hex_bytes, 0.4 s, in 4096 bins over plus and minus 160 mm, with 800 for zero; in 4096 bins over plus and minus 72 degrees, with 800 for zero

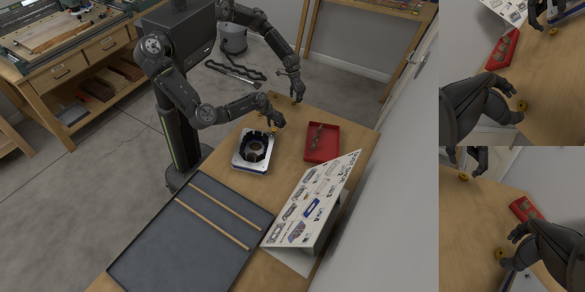R 230 976 915, 0 100 0, 99 0 -11, 37, tips 13 14 104, 20 64 106, 5 64 105, -8 34 55, -18 33 50. L 361 979 1113, 0 100 0, -41 0 91, 37, tips 13 -15 104, 20 -64 106, 5 -64 105, -8 -34 55, -18 -33 50. Base. Camera 1873, -4 78 63, 100 5 0

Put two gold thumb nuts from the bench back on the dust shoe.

7F87FB7FD80080080089C8008008008008008008008008008008008008008008008138048008008008008A0800800800800800800800800800800800800800800800800800800
